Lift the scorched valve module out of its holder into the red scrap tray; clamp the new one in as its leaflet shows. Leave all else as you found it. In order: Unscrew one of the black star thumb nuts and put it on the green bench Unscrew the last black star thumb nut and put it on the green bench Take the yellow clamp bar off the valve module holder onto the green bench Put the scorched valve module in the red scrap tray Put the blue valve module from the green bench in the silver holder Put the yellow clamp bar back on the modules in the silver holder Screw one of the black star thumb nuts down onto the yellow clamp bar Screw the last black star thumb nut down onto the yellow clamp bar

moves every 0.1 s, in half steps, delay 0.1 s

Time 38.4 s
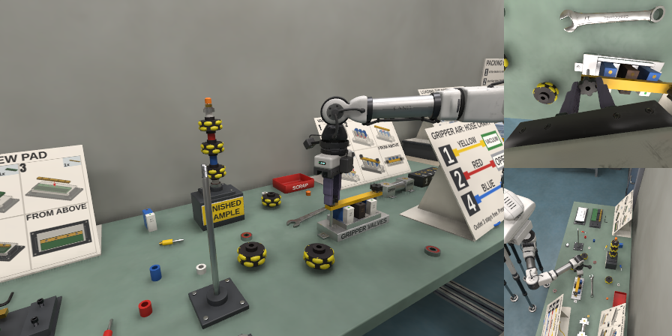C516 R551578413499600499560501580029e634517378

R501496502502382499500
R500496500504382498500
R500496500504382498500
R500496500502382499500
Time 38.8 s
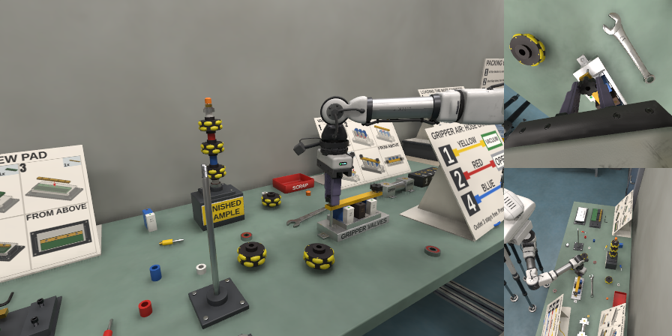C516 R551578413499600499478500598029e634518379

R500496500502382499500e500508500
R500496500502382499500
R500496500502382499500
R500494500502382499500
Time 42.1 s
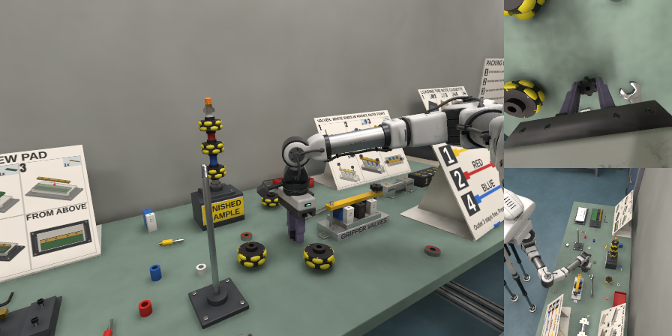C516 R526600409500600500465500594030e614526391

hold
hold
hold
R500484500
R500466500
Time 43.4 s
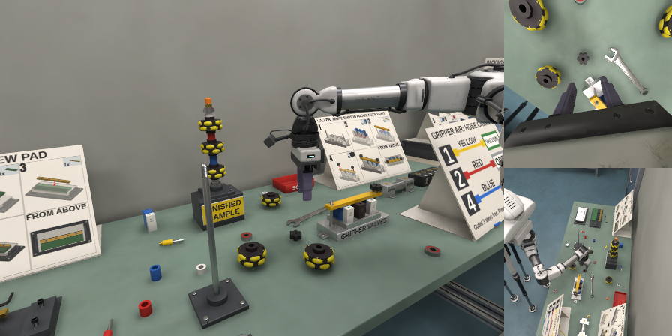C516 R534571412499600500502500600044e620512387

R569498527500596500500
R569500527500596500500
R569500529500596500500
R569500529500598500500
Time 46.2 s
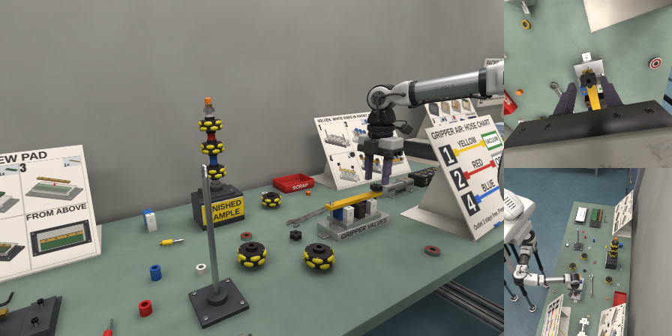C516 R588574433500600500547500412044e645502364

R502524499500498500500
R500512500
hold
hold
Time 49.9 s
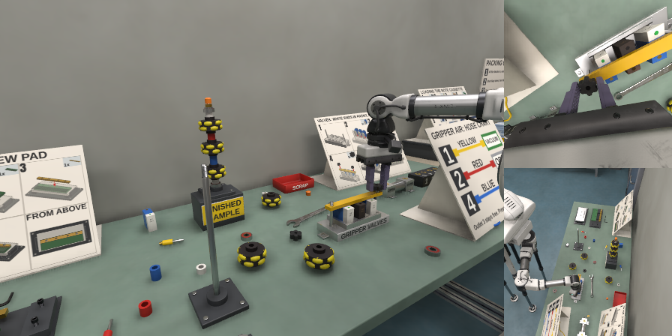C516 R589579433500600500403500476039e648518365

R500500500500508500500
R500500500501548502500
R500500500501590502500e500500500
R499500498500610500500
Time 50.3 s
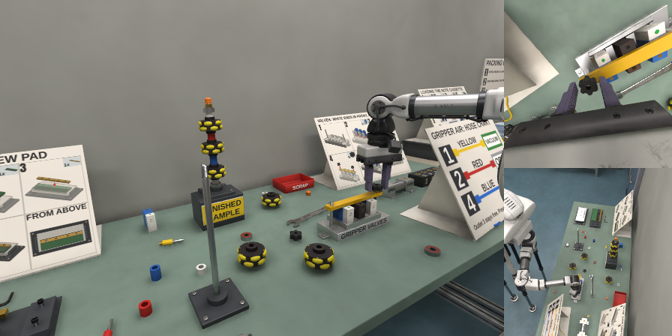C516 R589579433500600500401500487040e648517365

R500500500500614500500
R500500500501616502500
R500500500501616502500
R500500500501616502500
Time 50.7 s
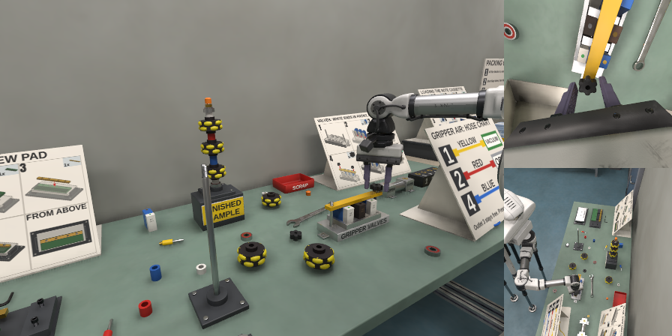C516 R589579433500600500423500564040e648516365

R500500500501614502500e500498500
R500500500500614500500
R500500500500616500500
R500500500501616502500
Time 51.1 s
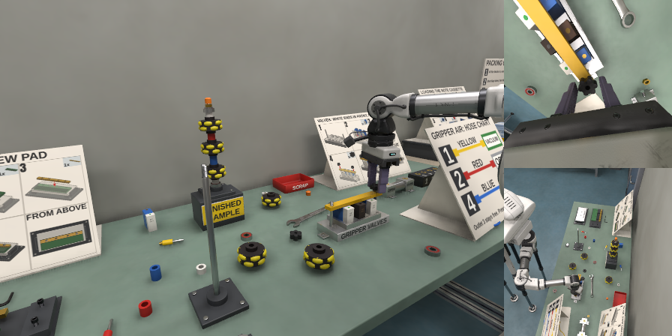C516 R589579433500600500507500600040e647514365

R500500500501614502500
R500500500501614502500
R500500500500616500500
R500500500498616501500
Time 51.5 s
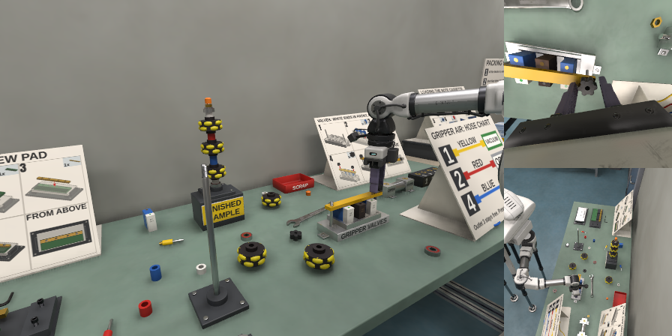C516 R589579433500600501572500569040e647512365

R500500500501614502500
R500500500501614502500
R500498500500616500500e499490498
R500500500500616500500
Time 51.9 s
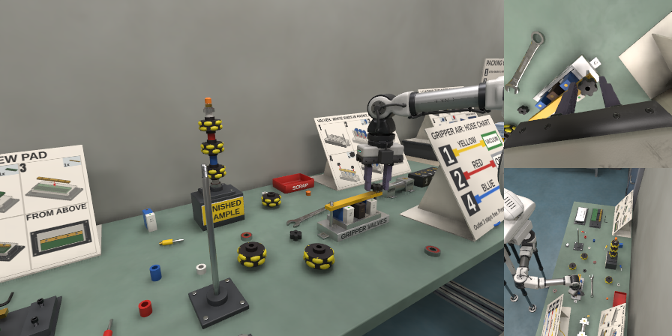C516 R589579433500600500600500492040e647509365

R500500500500606500460
R500500500500568500500
R500500500500526500500
hold
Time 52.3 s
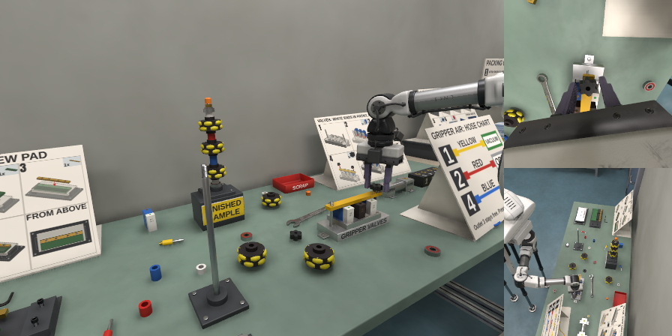C516 R589579433500600500571500429040e646507365

hold
hold
R500500500500492500500
R500500500500450500500
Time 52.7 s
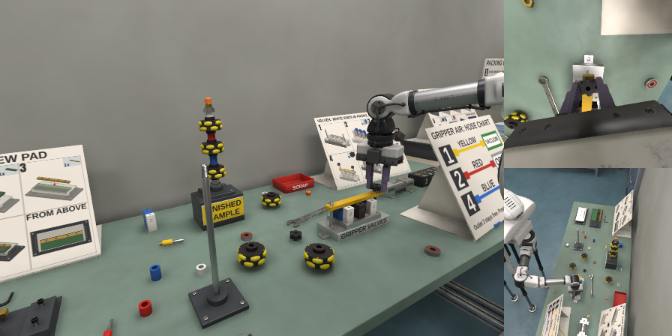C516 R589579433500600500569500428030e646507365

R500500500500406500500
R500500500500382500500
R500500500500378500500
R500500500499378498500
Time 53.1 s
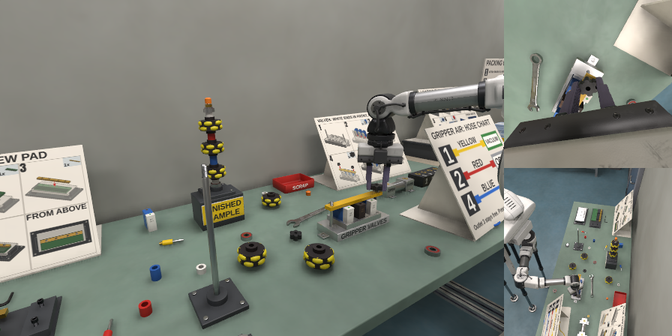C516 R588579433500600500597500477030e647509365

R500500500499378498500
R502500499499378498500
R502500499501378497500
R502500499501378497500
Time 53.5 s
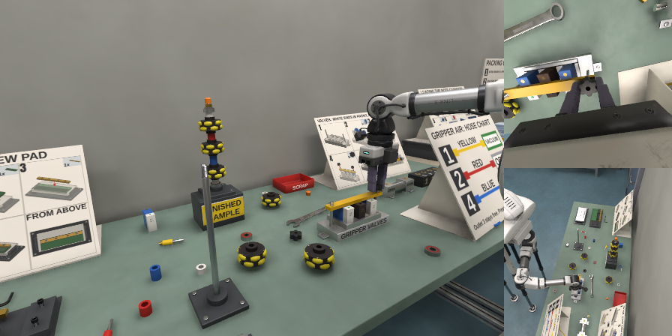C516 R588579433499600500579501561030e647512365

R502500499501378497500
R503500501502376499500
R503500501502376499500
R503498501502378499500
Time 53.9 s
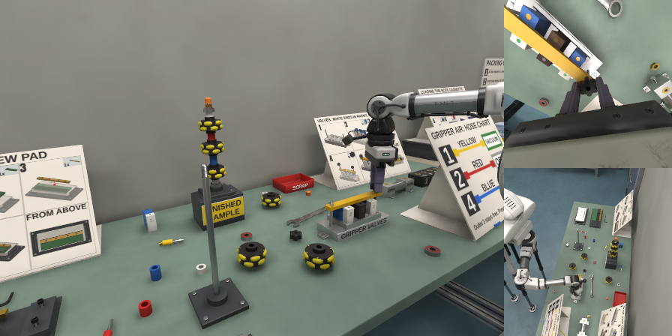C516 R588579433499600500502500600030e647514365

R503498501502378499500
R503498501502378499500
R502498504502378499500
R502498504502378499500
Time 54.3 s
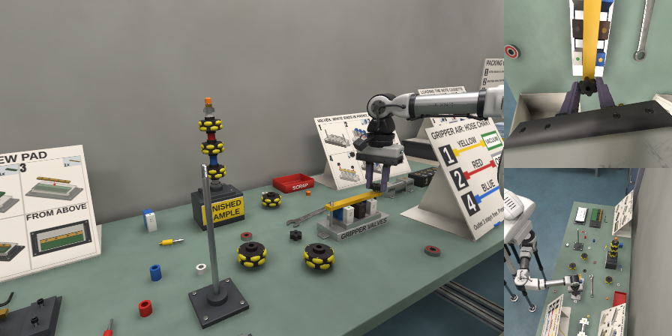C516 R588579433499600499423500564030e648516365

R502498504502386499515
R502498504502428499511
R502500504502472499500
hold
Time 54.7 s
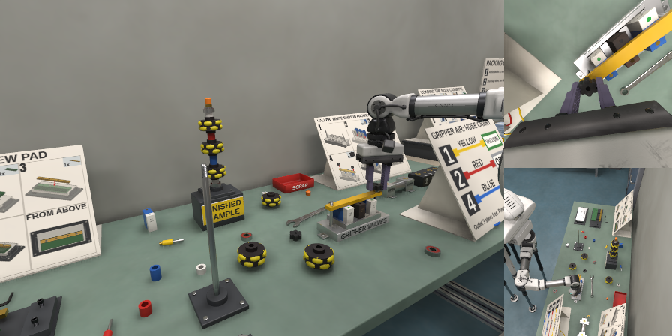C516 R588579433500600499400499495030e648517365

hold
hold
hold
hold
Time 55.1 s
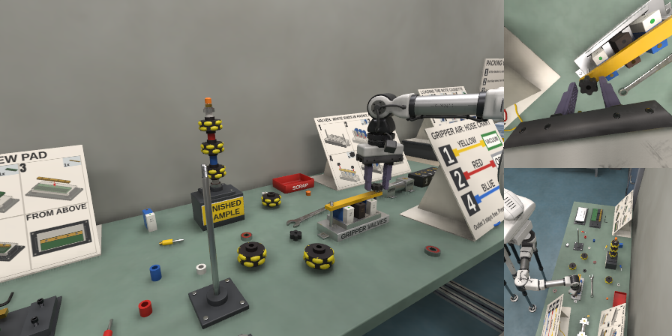C516 R589578433500600500400500492041e648517365

R500500500500546500500e500502500
R500500500500594500500
R500500500501614502500
R500498500501614502500
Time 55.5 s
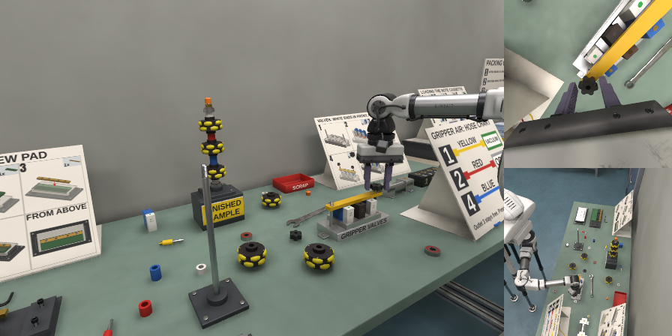C516 R589579433500600500403500525041e648517365

R499500498500614500500
R500500500500616500500e500498500
R500500500501616502500
R500500500501616502500
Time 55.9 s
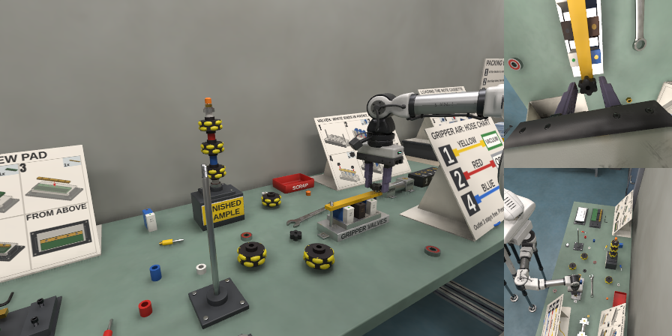C516 R589578433500600500454500589041e647516365

R500500500500614500500
R498500501500614500500
R500500500501616502500
R500500500501616502500
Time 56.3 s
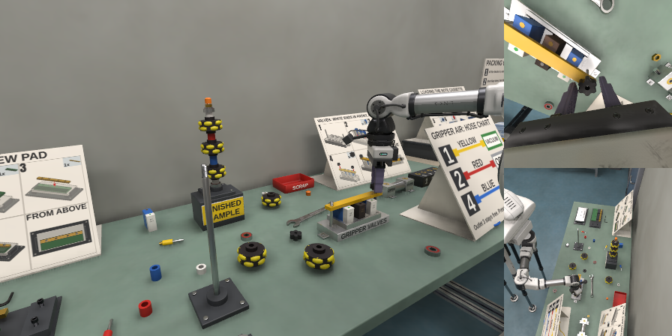C516 R588579433500600500545500589041e647513365

R500500500501614502500
R500500500500614500500
R500500500500616500500
R500500500500616500500
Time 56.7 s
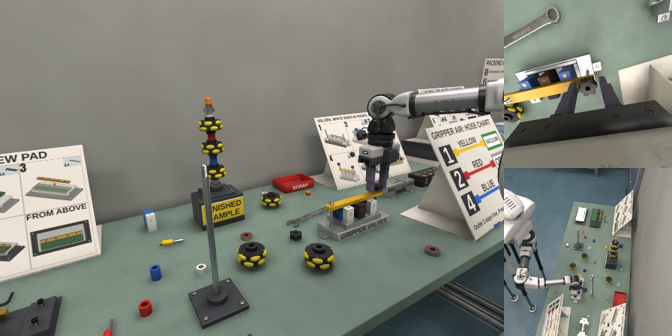C516 R589579433500600500593500536041e647511365

R500500500501614502500e499492498
R500500500501614502500
R500500500501616502500
R500498500500608500460
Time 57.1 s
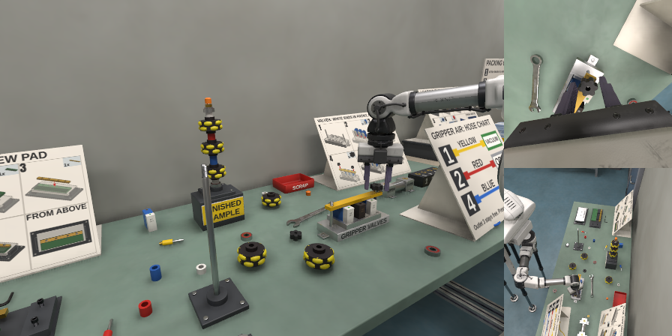C516 R589579433500600500589500455041e646508365

R500500500500568500500
R500500500500526500500
hold
hold
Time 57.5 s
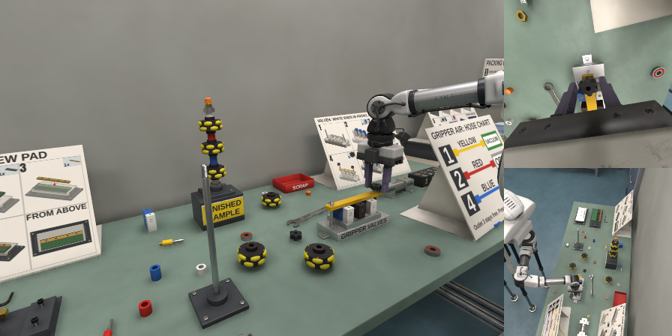C516 R589579433500600501555500416035e646506365

hold
R500500500500490500500
R500500500500450500500
R500498500500406500500
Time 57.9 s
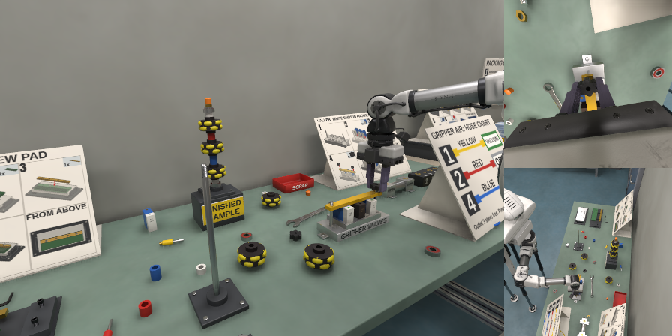C516 R589578433500600500557500418030e646506365

R500498500500382500500
R500498500499378498500
R500498500499378498500
R500498500499378498500
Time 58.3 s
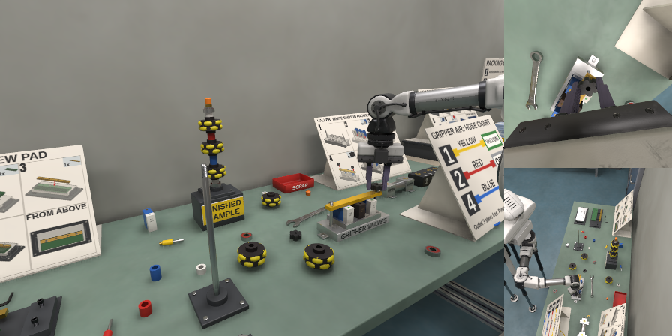C516 R588578433499600501598501481029e647509365

R502498499499378498500
R502498499501378497500
R502498499501378497500
R502498499501378497500
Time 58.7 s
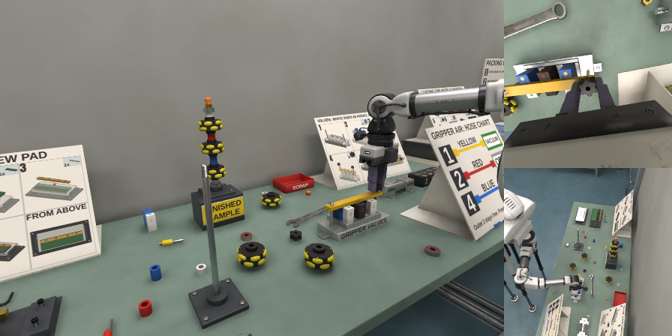C516 R588578433499600500569501572029e647513365

R503498501501376497500
R503498501503376496500
R503498501503378496500
R503498501504378498500
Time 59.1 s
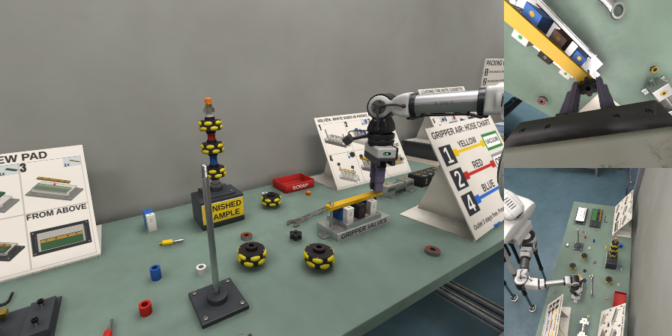C516 R588578433499600499498501600030e647514365

R503498501502378499500
R503498501502378499500
R502498504502378499500
R502498504502386499514
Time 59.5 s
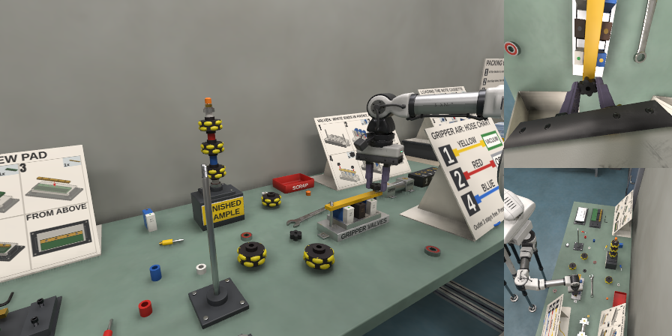C516 R588578433500600499421500561029e648516365

R502498504502426499511
hold
hold
hold
